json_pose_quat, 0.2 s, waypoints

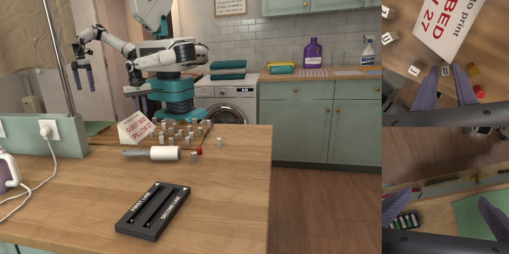R 374 -343 173, 0 0 -100, 0 100 0, 128. L 351 81 47, 0 0 -100, 84 -55 0, 27. Base. Camera 1181 1081 433, -72 -60 -34, -61 79 -8
{"right": {"position": [0.374, -0.343, 0.173], "rotation": [0.000, 0.000, -1.000, 0.000], "gripper": 0.128}, "left": {"position": [0.351, 0.081, 0.047], "rotation": [0.002, -0.880, -0.475, 0.000], "gripper": 0.027}, "base": [0.000, 0.000, 0.000]}

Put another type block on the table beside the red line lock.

{"left": {"position": [0.351, 0.081, 0.038], "rotation": [0.001, -0.880, -0.475, -0.001]}}
